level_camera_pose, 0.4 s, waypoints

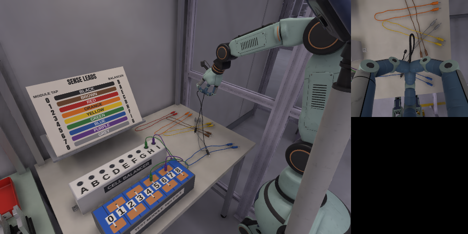R 161 418 892, -25 90 35, 97 20 17, 0, tips 0 -7 134, 6 4 135, -6 5 134. Base. Camera 742, 2 54 84, 100 -3 0
R540605473475590535597520517000t500500500i500500500m500500500 B500500500

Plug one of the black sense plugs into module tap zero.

R544569465461575553592530524000t500508494i490494492m509493493
